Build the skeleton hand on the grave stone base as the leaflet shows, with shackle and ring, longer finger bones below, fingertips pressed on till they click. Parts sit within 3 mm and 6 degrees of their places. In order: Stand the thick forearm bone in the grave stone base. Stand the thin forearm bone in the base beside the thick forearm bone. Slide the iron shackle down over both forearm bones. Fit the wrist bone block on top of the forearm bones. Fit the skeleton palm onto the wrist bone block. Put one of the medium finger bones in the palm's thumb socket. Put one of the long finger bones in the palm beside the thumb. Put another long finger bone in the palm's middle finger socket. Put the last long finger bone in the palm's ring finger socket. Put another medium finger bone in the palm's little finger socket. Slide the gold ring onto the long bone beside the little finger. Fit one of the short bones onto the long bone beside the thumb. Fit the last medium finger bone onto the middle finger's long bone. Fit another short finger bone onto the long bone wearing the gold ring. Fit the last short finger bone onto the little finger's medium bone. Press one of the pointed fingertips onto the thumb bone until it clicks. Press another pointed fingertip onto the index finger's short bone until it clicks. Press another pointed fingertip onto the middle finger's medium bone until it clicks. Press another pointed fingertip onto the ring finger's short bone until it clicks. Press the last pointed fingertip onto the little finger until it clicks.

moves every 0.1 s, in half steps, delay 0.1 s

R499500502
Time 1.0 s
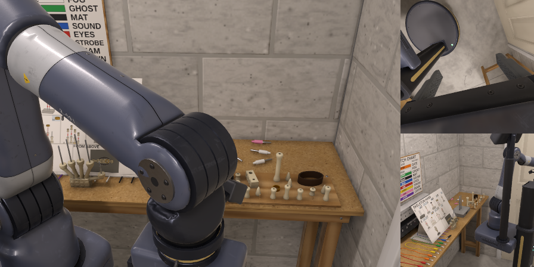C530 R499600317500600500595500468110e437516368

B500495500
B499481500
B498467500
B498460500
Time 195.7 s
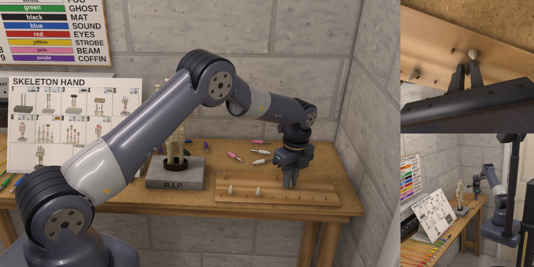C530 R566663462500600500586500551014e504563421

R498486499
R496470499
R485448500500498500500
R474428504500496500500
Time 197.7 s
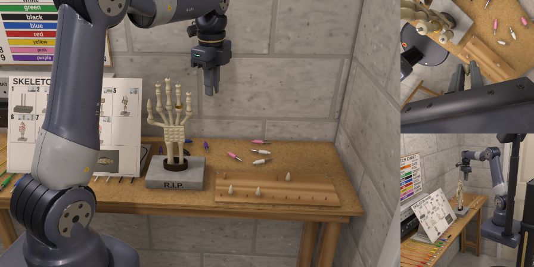C530 R507592472501600500562499579014e459521405

R416440516499486502500
R412444515500488500500
R408452513500490500500
R410464514499492502500
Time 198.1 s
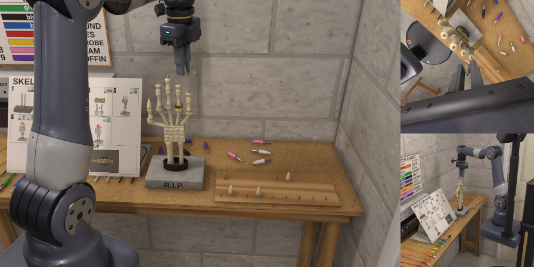C530 R488579475502600500554499584014e450518401

R422490514499492502500
R440514511502494501500
R467528504
R487528500
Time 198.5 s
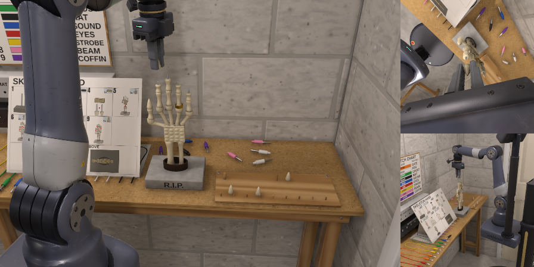C530 R473579478501600500549499587014e445517399

R498516499
hold
R501500498
hold
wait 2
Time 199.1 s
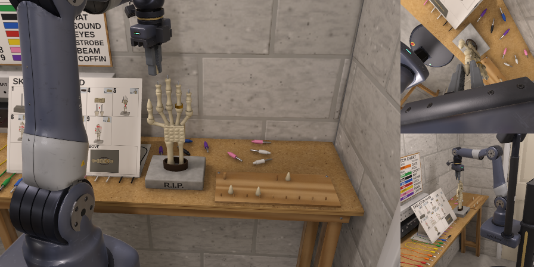C530 R472582478501600500550499587014e445517399

hold
R503500499
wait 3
R504508495497500501500
R508516494
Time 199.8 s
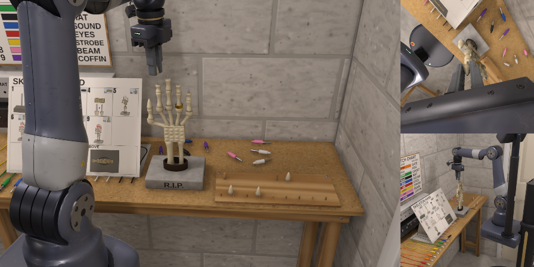C530 R473582478501600500549499587014e445517399

R508516496
R503512497
R501512496
R501510498
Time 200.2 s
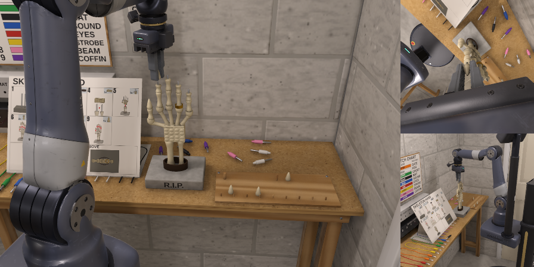C530 R474585478500600499549501587014e445517400

R501508498
R501508498
hold
R501502498
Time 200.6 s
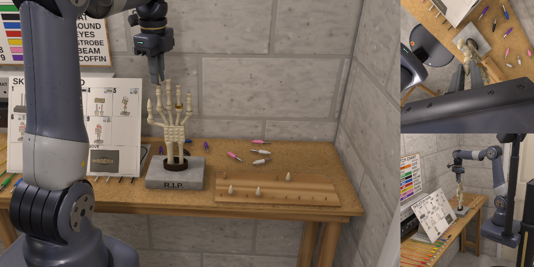C530 R474587478500600499550501587014e445517400

hold
hold
R500502500
R500506500
R501508498
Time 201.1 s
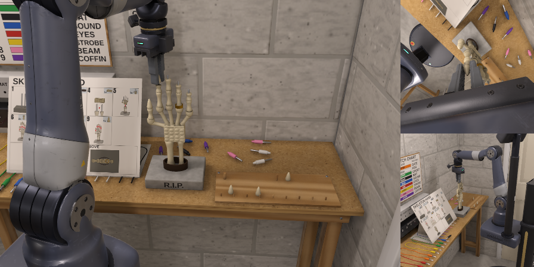C530 R474588478500600499550501587014e445517400

R501506498
R501508498
R503512499
hold
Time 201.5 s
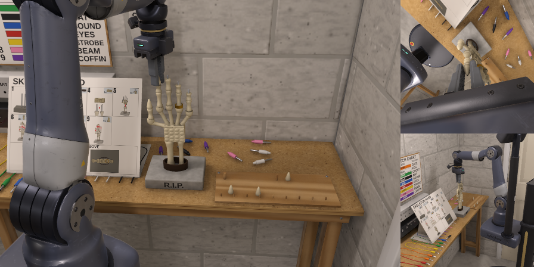C530 R473589478501600499550500587014e445517400

hold
R503504499
R503498499
R503492499
R501490498
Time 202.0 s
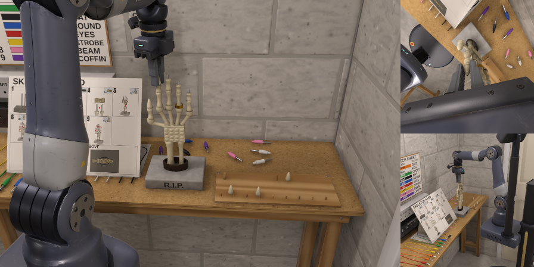C530 R473589478500600499550500587014e445517400

R501490498
hold
hold
hold
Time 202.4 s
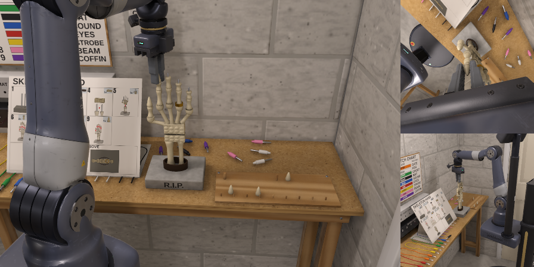C530 R474588478500600499550501587014e445517400

R501504498
R501510498
hold
hold
hold
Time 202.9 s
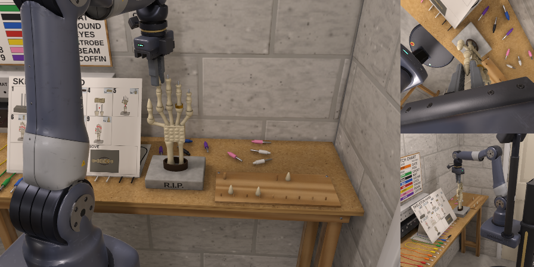C530 R473589478500600499550501587014e445517400

R501500496500500500511
hold
hold
hold
R500492500
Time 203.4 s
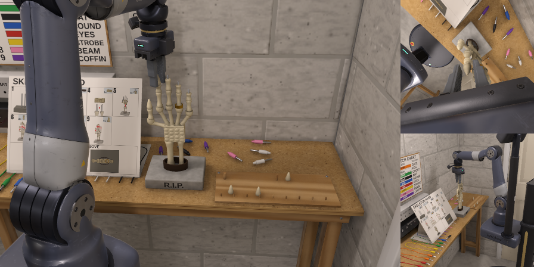C530 R474589478500600499550501587025e445517400

R500478500
R503466499
R507456498
R525460495
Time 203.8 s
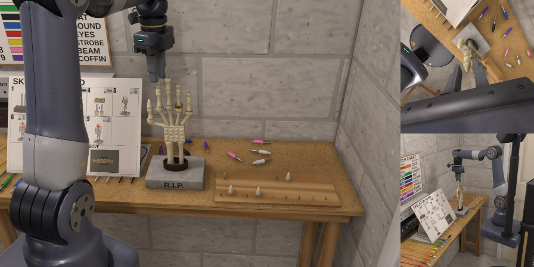C530 R474585478500600499549501587025e445517400

R552480493
R578500493500502500500
R593516491
R600528489500504500500
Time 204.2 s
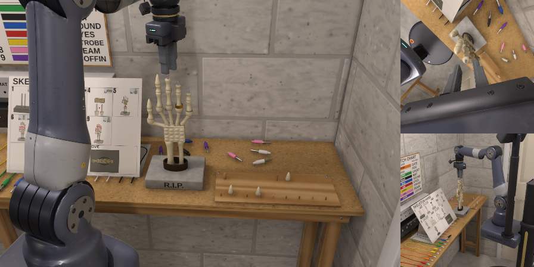C530 R484580477500600499550501587025e448518401

R602534488
R600538489500504500500
R598542488500504500500
R597548490501504498500
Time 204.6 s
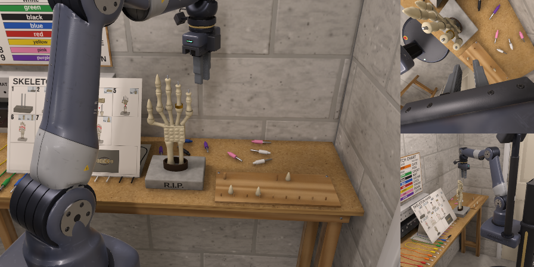C530 R506587475499600499552501585025e458522406

R595550490501506498500
R593554491
R591558491502506501500
R587560489
